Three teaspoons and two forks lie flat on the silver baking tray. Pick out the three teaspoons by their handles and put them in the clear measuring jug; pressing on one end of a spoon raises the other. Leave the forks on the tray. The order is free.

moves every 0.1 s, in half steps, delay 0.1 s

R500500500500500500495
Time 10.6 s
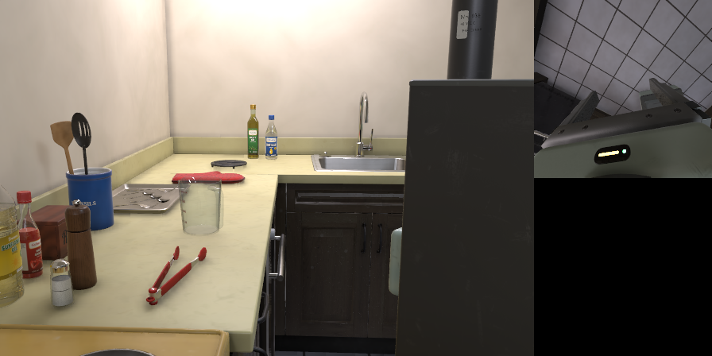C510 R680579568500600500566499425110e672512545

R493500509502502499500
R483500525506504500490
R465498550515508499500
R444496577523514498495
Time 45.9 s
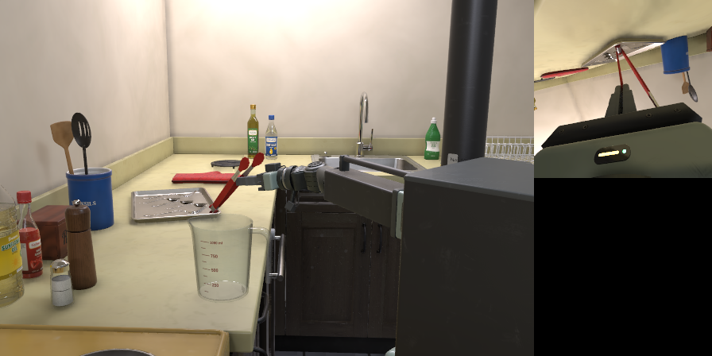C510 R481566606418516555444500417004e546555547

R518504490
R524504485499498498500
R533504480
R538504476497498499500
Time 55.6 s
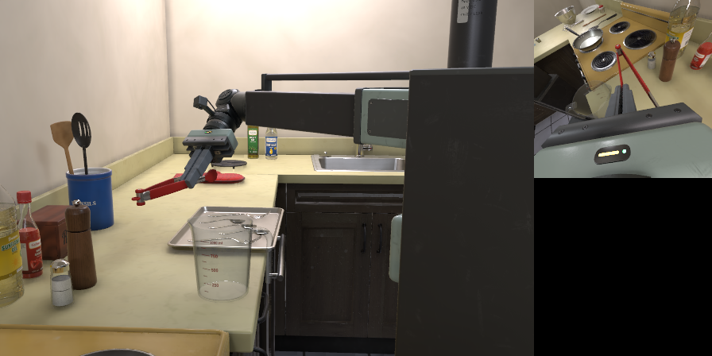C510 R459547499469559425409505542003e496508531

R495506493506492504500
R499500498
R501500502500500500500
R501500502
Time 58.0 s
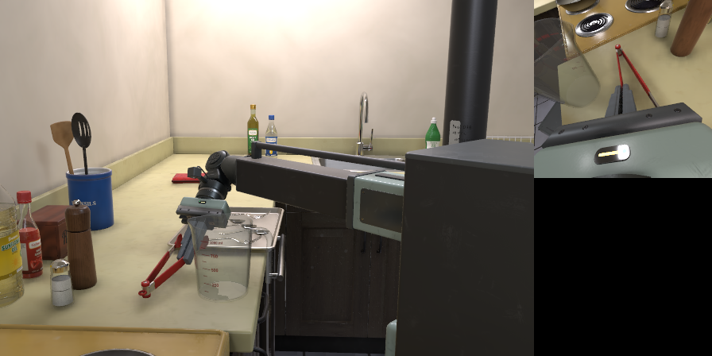C510 R457588497474563427406500534004e491546528

R500518500e501522502
hold
R500506500
hold
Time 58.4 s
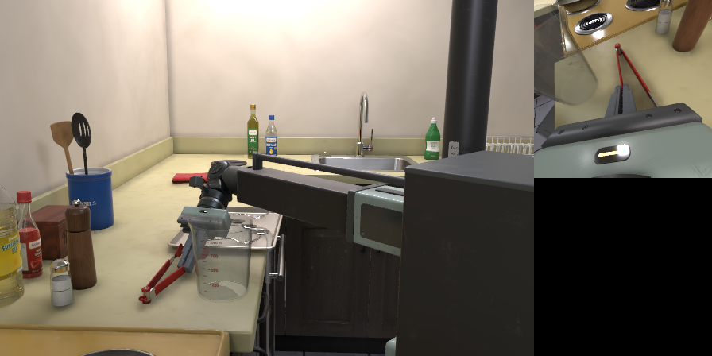C510 R457592497473561425406500534004e492551529

hold
R500506500504500499522
hold
hold
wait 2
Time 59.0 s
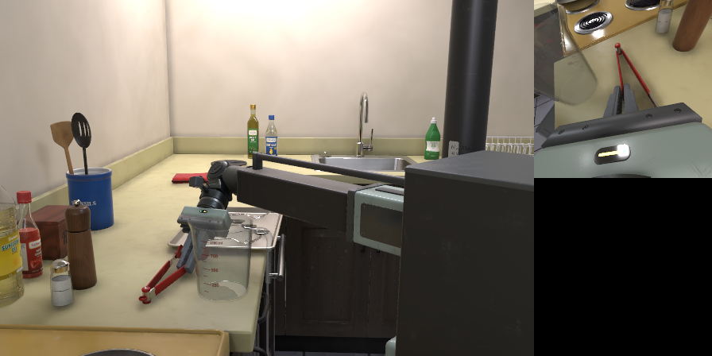C510 R457592497473561426406500534023e492551529

hold
hold
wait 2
R500490500e498490501
R500474500e498474501
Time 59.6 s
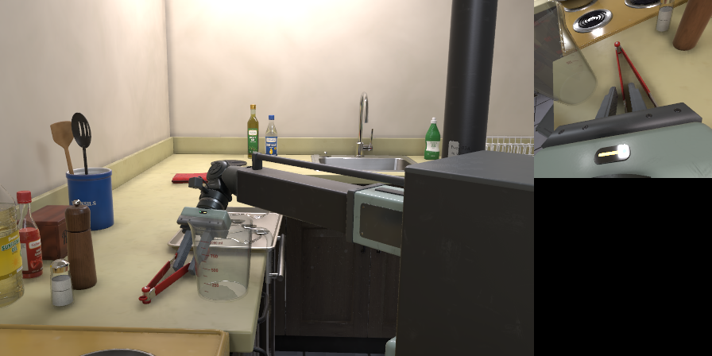C510 R457593497473562426406500534026e492551528

R500458500e499462503
R500452500e501456502
R500456500e500456500
R502468499e500468500
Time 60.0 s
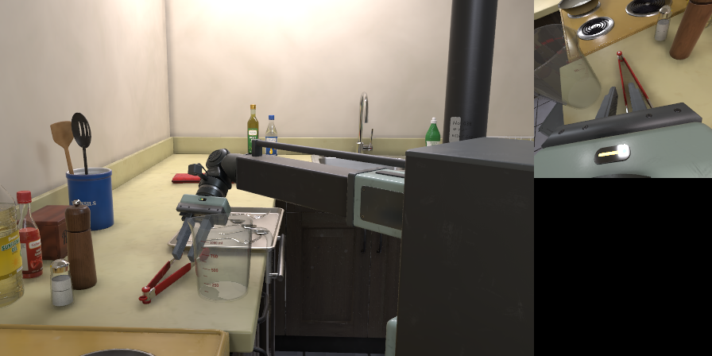C510 R457584497473562426406500534026e492544528

hold
hold
R499500503
R495498510498506501500
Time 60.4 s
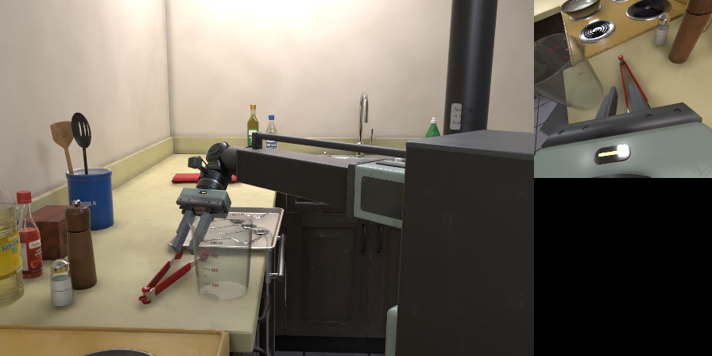C510 R457581497473562426406500534026e492539528

R493498522498512501500
R489496540498524501500
R483494559496534501500
R481492572496538501500
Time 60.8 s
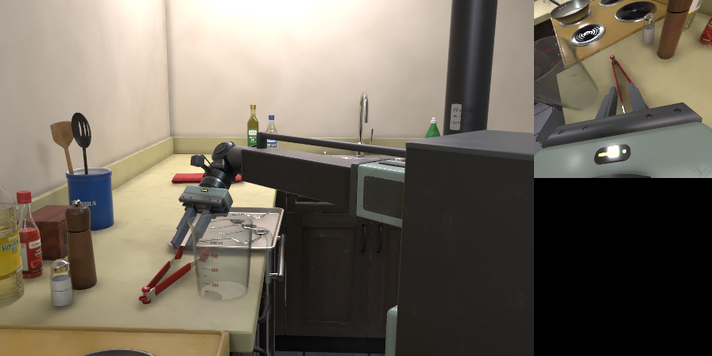C510 R455581504464561430411500546026e495539531

R483492580497540503500
R487492585497540503500
R491492590497542503500
R494494593499542503500
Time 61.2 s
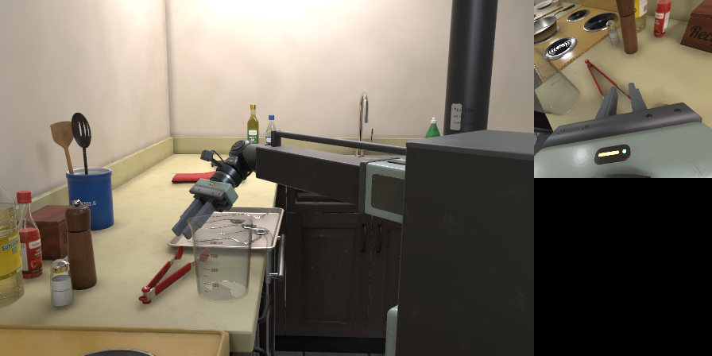C510 R452579524442559444431501573026e505539542

R501494595499542504500
R507492599499542504500
R511492604499542503500
R515492605499540503500
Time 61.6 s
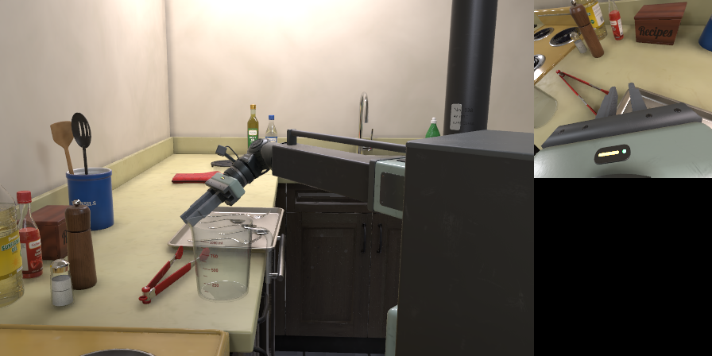C510 R453578546426557464457500590026e516539549

R522492607499542504500
R529492608499542504500
R536492610499542504500
R542494613501542504500
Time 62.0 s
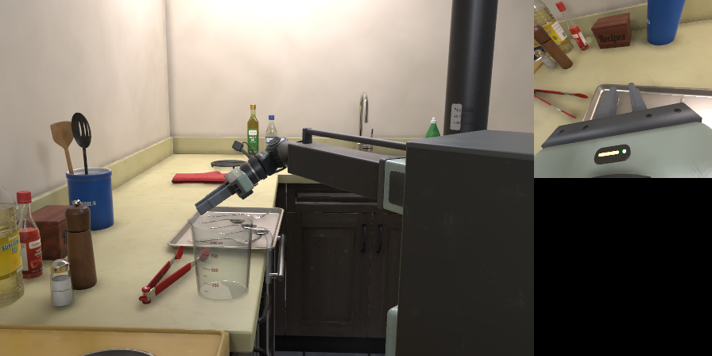C510 R458576566418555484482501598026e523539554

R547492609501540504500
R549492597501538504500
R546494583501532502500
R534496560501524502500
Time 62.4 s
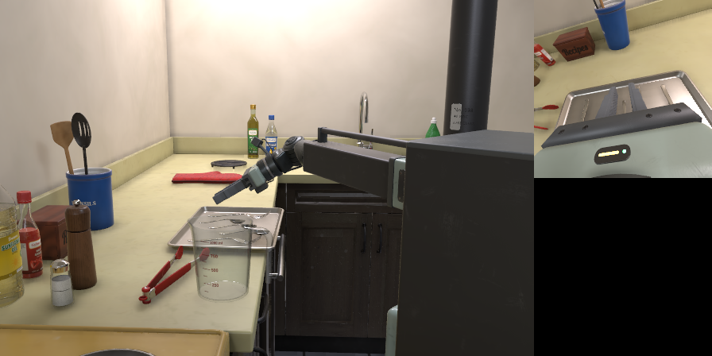C510 R469574591415552511513500599026e536539561

R521498537501514502500
R509498514
R503500503500502500500
hold
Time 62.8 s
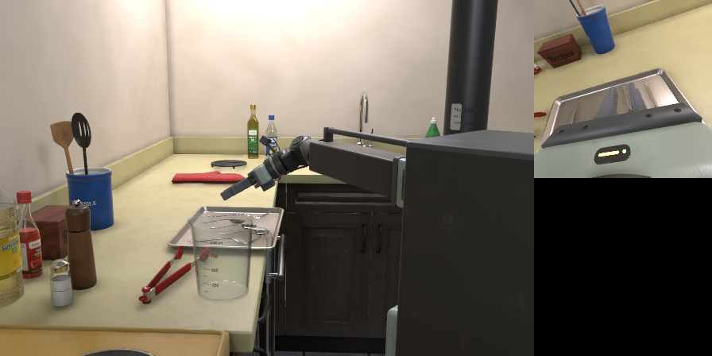C510 R471574596416552516519500598026e538539563

hold
hold
R500510500e499510498
R500526500e499528498
R500540500e499540498
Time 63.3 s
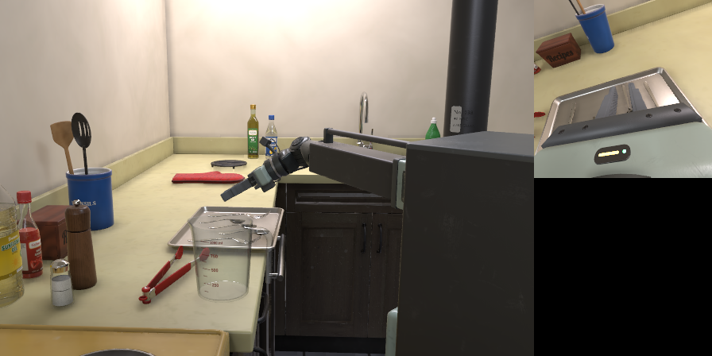C510 R471577596416552516519500598026e538542562

R500542500e499542498
R500534500e499534498
R500518500e499518498
hold
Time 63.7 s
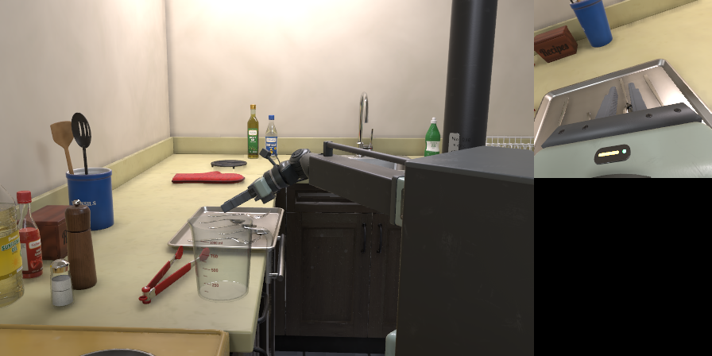C510 R471584596416552516519500598026e538548562

hold
hold
hold
R498500501
R496502499501500497500
